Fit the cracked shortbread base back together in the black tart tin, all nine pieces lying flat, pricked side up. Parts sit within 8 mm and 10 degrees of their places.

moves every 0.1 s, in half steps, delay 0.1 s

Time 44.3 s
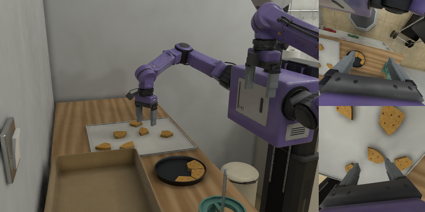C518 R482624579502600498422502563072e531556646 L577560480500600500534500406094e629539423

R433518609504492504500
R446522587
R459522566
R474518541502498502500
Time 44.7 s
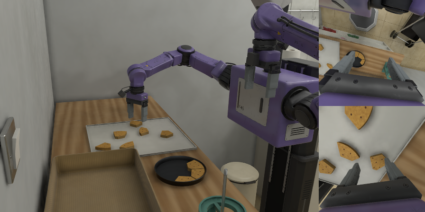C518 R473627595500600499420501560072e534559651 L577560480500600500534500406094e629539423

R485514523
hold
hold
hold
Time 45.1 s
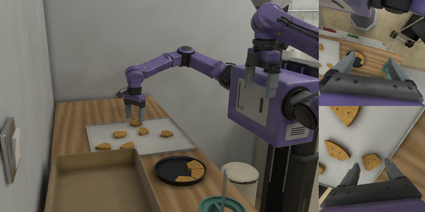C518 R471629598500600500419500559072e534560651 L577560480500600500534500406094e629539423

hold
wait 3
R500504500500500500493
R500508502
R500516502
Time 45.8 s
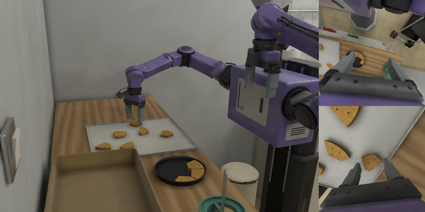C518 R471630598500600500419500559065e534560651 L577560480500600500534500406094e629539423

R500520500
R500518500
R500514500
hold
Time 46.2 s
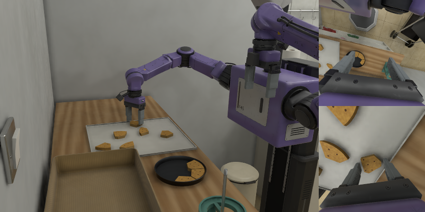C518 R471633598500600500419500559065e533560651 L576560480500600500534500406094e629539423

hold
hold
R500500500500498500497
R500500500500498500496
hold
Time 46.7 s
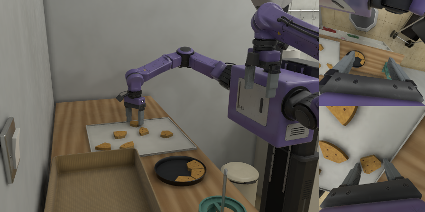C518 R471633598500600500419500559061e533561651 L577560480500600500534500406094e629539423

R500500500500500500497
hold
R500500500500500500497
hold
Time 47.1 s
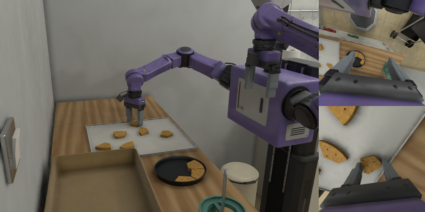C518 R471633598500600500419500559056e533561651 L577560480500600500534500406094e629539423

R500500500500500500497
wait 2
R502498500500500500496
R502486500500500500508
R502470496
R505458486
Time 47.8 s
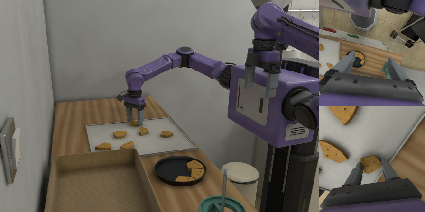C518 R471631598500600500419500559056e534560651 L576560480500600500534500406094e629539423

R512456469500496498500
R525464443500494498500
R536474418500490498500
R547484392500488498500
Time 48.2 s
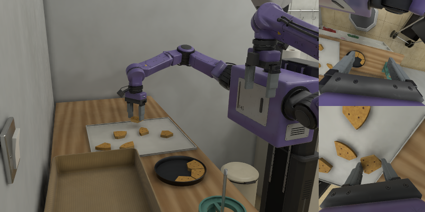C518 R473625592500600500418500557056e533558650 L577560480500600500534500406094e629539423

R554490373498484498500
R561494361498482496500
R565498355498482498500
R567500350498482496500
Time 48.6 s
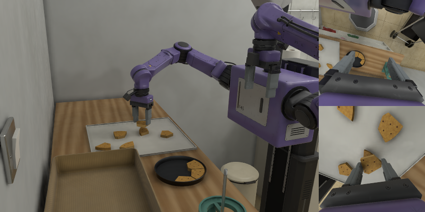C518 R483624568502600500412501548056e526552638 L577560480500600500534500406094e629539423

R567500348496482498500
R565500349496482496500
R565500349496482498500
R565500349498482496500
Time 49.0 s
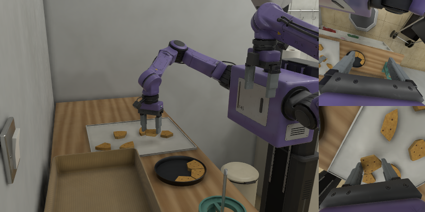C518 R494624543503600500408503539056e519549620 L577560480500600500534500406094e629539423

R567500348498482498500
R567498348498482498500
R567500348496482498500
R565502349496482498500
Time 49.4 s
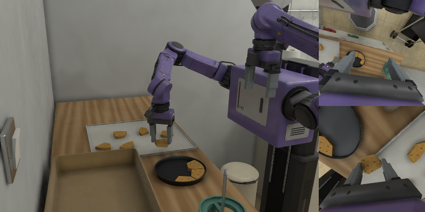C518 R505624518505600500404505529056e516549598 L577560480500600500534500406094e629539423

R563506353496482498500
R559510363498484498500
R554514377498486498500
R541514402498488498500
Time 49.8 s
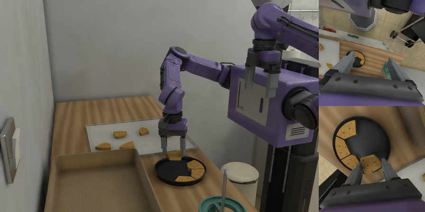C518 R515625494506600500402506519056e519553576 L577560479500600500534500406094e629539423

R530516426498490498500
R518512455
R509510474
hold
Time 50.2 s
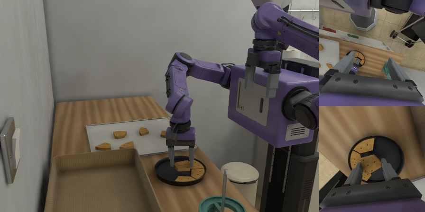C518 R520628484507600500401507515056e522556567 L577560479500600500534500406094e629539423

hold
hold
R500500500
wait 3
R500502500
R500506500
R500512500498498500500
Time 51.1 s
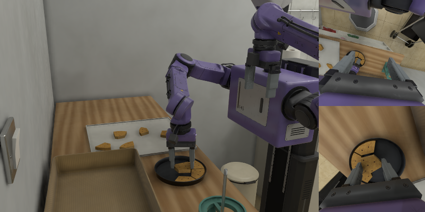C518 R520628484507600499401507515056e523557566 L577560480500600500534500406094e629539423

R498514500
R498514500
R500514502
R500514502
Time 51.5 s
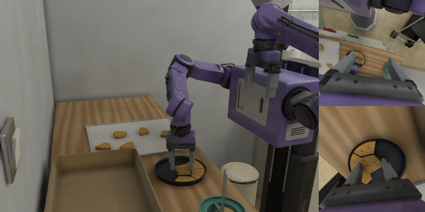C518 R520630483507600499401507514056e522558566 L577560480500600500534500406094e629539423

R500514500
R500512500
R500508500
hold
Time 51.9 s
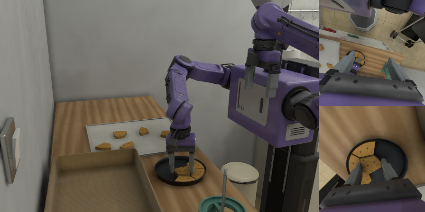C518 R520633484507600499401507514056e522559566 L577560480500600500534500406094e629539423

hold
R500500500
hold
R500500500500500500510
R500500500500500500507
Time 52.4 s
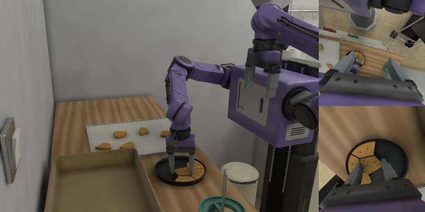C518 R520633484507600499401507514061e522559566 L577560480500600500534500406094e629539423

hold
hold
R500496500
R500468500
R500434502
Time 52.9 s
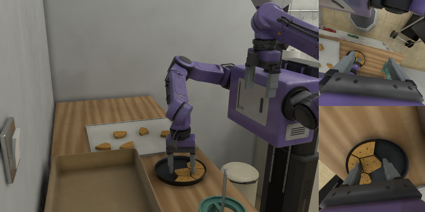C518 R520633484507600499401507514063e522559566 L577560480500600500534500406094e629539423

R490406506500502502500
R479398517500506502500
R455410530500510502500
R434428543500514500500
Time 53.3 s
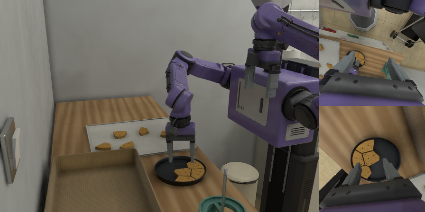C518 R518618485506600498401506516063e523551569 L577560479500600500534500406094e629539423

R411450557500518502500
R393468567500524502500
R382482576500526504500
R378490580500528504500
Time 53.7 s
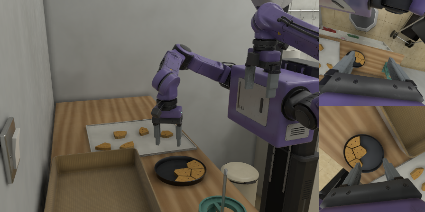C518 R503610494505600497404505527063e520548578 L577560479500600500534500406094e629539423

R376496582500526504500
R376498582500526504500
R374500582500526504500
R374500582500528504500
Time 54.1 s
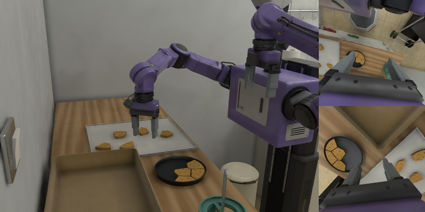C518 R482609508503600497409504541063e518549586 L577560480500600500534500406094e629539423

R374512582500528504500
R378526582502526504500
R386548576502524504500
R397564567502522504500
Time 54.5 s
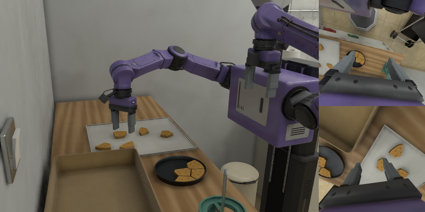C518 R461611522500600497417502555063e515554587 L577560480500600500534500406094e629539423

R419578554500518504500
R438582541500514504500
R461572526
R477554513500504502500
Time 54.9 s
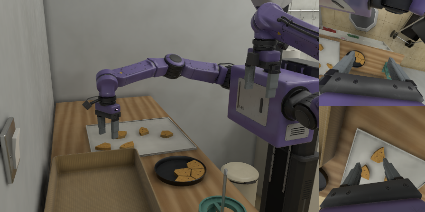C518 R447624531499600497423501564063e513564585 L576560480500600500534500406094e629539423

R488532505500502502500
hold
hold
hold
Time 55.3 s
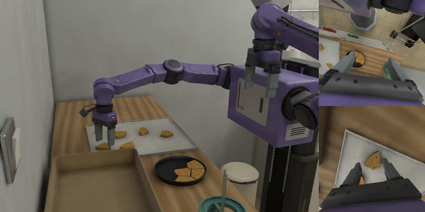C518 R445629532498600497424500565063e513566584 L577560479500600500534500406094e629539423

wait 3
R500502500
R502506502500496500500
R502510502
R502514502500496500500
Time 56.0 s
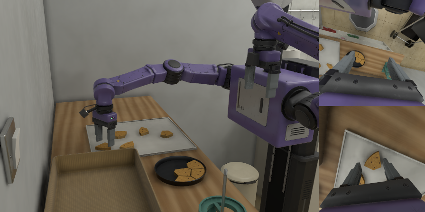C518 R445630533498600497423500564063e513567585 L577560480500600500534500406094e629539423

R500514500
R500514500
R500512500
R500508500
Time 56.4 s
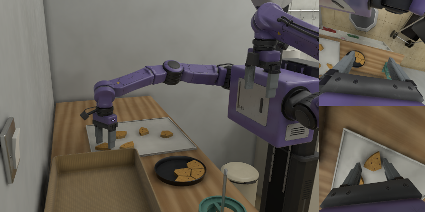C518 R445632533498600497422500563063e513568585 L577560480500600500534500406094e629539423

hold
R500502500
hold
hold
R500500500500500500497
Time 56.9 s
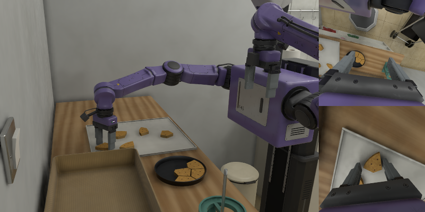C518 R445633533498600497422500563063e513568585 L577560480500600500534500406094e629539423

R500500500500500500496
hold
R500500500500500500497
hold
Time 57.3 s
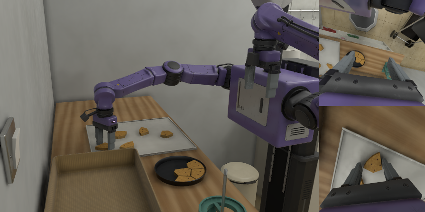C518 R445633533498600497422500563056e513568585 L577560480500600500534500406094e629539423

R500500500500500500497
hold
R500500500500500500497
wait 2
R500486500500500500496
R500454500500500500508
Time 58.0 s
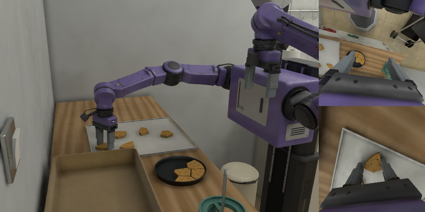C518 R445633533498600497422500563053e513568585 L577560480500600500534500406094e629539423

R506420496
R515400487500504500500
R535402472500508498500
R554416453498516498500
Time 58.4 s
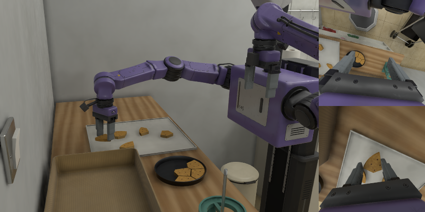C518 R447619531498600497424500565053e514561585 L577560480500600500534500406094e629539423

R575436434498522496500
R596456417496528496500
R611472404496530496500
R621484396496532496500
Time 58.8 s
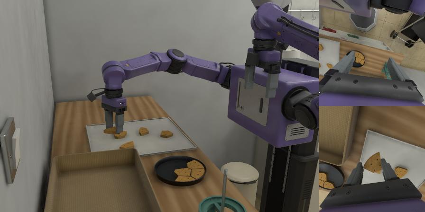C518 R462610518499600496434502575053e516553585 L576560480500600500534500406094e629539423

R623490390496534496500e518476467
R625496390496536494500e520482457
R625498388494536496500
R625500390494536496500
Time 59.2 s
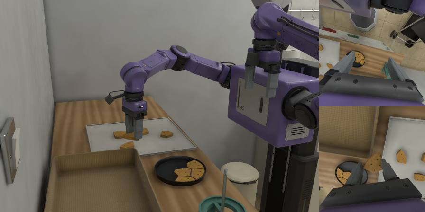C518 R482609500500600494450505587053e519550578 L577560479500600500534500406094e629539423

R621506394494534496500
R611516402494532496500
R596532417494528498500
R573552434496522498500
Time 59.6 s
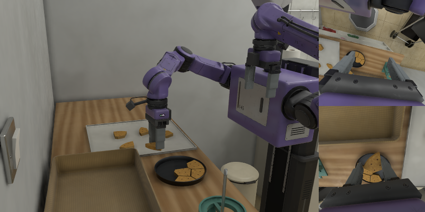C518 R501611483500600491468509594053e523551569 L577560479500600500534500406094e629539423

R552566453496516500500
R533576472
R517572485498504500500
R508560494
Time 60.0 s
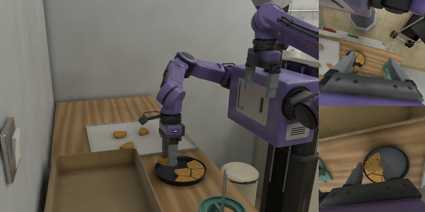C518 R509622476499599489474510596053e524556564 L577560479500600500534500406094e629539423

R502540498
R500520500
hold
hold
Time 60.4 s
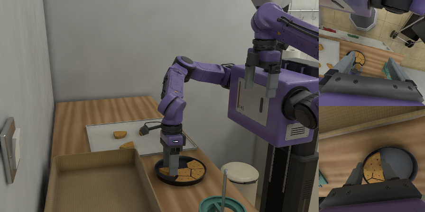C518 R509628476499599489474510596053e523559563 L577560480500600500534500406094e629539423

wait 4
R500502500
R498506500
R498512500
R498514500
R498514500
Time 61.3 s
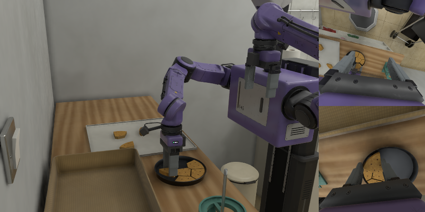C518 R509629476499599489474510596053e523560563 L577560480500600500534500406094e629539423

R500514502
R500514502
R500514502
R500512500
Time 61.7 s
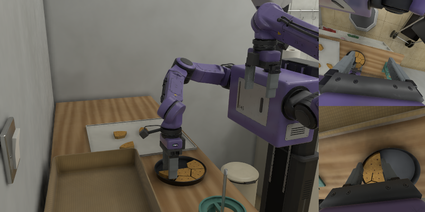C518 R509631476499599489474510596053e523561563 L577560480500600500534500406094e629539423

R500508500
hold
hold
hold
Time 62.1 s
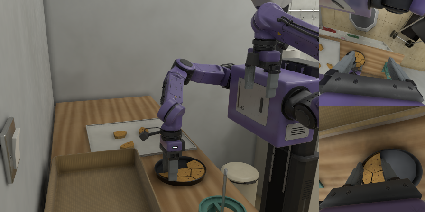C518 R509633476499599489474510596053e523562563 L577560479500600500534500406094e629539423

R500500500500502500510
R500500500500502500507
hold
hold
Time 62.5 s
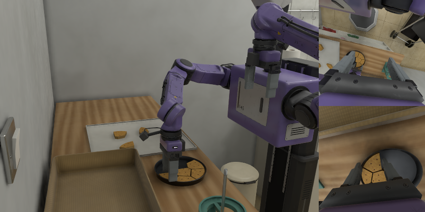C518 R509633476499599489475510596060e523562563 L577560480500600500534500406094e629539423

R500480500
R500446500
R496414506500498500500
R489400521500496500500
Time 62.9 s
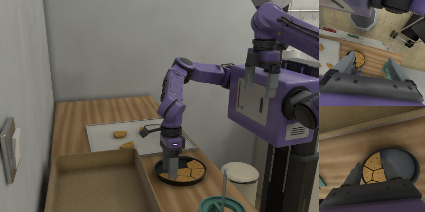C518 R508628476499599489475510596060e523560563 L576560479500600500534500406094e629539423

R474406541502490500500
R457420566504486500500
R440442591506482500500
R425462612506478500500
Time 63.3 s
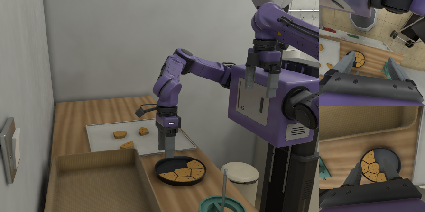C518 R503612485500600490468509594060e522550572 L577560479500600500534500406094e629539423

R414478628508474500500
R409490639508472500500
R405502643508472500500
R407520643508472502500
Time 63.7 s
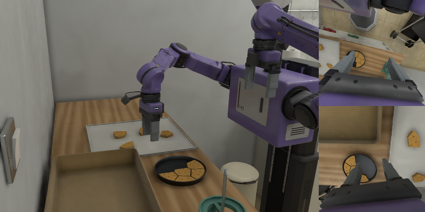C518 R488609507501600494454506589060e518548589 L577560480500600500534500406094e629539423

R411540635508472502500e488506579
R418560624508474502500
R429574604508478502500
R446582581506484502500
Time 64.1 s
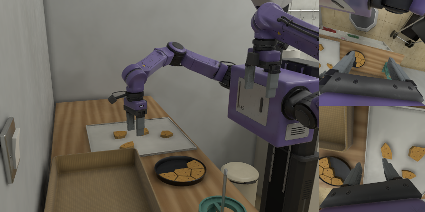C518 R474617529501600498441502581060e516550601 L577560480500600500534500406094e629539423

R463576556504490502500
R478562533502494502500
R489540517
R496520506
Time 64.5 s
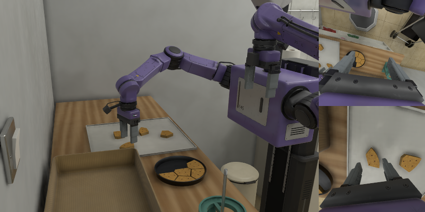C518 R469628536500600500437500578060e514555605 L576560480500600500534500406094e629539423

hold
hold
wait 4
R500504500500500500488
R498510500
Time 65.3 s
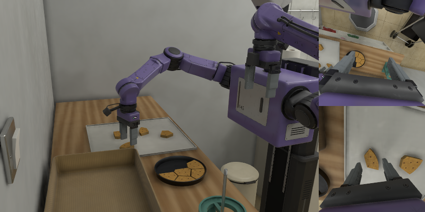C518 R469629536500600500437500578060e514555605 L577560480500600500534500406094e629539423

R498516500
R498518500
R500516500
R502514500
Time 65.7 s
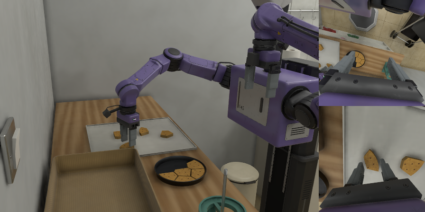C518 R468632536500600500437500578048e513557604 L576560480500600500534500406094e629539423

hold
hold
hold
hold
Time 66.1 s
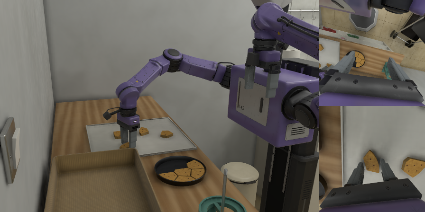C518 R469633536500600500437500578048e513557604 L577560480500600500534500406094e629539423

R500500500500500500497
hold
R500500500500500500497
hold
R500500500500500500497
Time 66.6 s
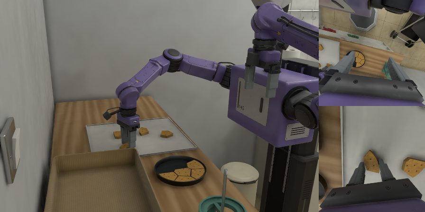C518 R469633536500600500437500578042e513557604 L577560480500600500534500406094e629539423

hold
R500500500500500500497
hold
hold
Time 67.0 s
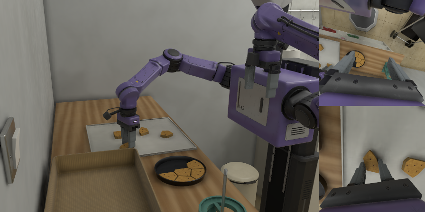C518 R469633536500600500437500578038e513557604 L577560480500600500534500406094e629539423

hold
R500492500
R500478500
R506464498500504500500
R518456491502510500500
R537460480502520500500
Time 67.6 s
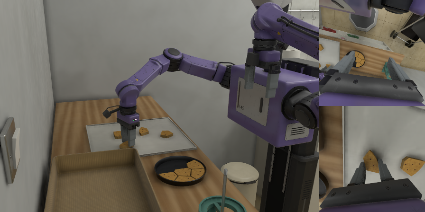C518 R469630536500600500438500578038e514555605 L576560480500600500534500406094e629539423

R558466467504532502500
R580478454504546502500
R599486441504556502500
R615494434506566502500
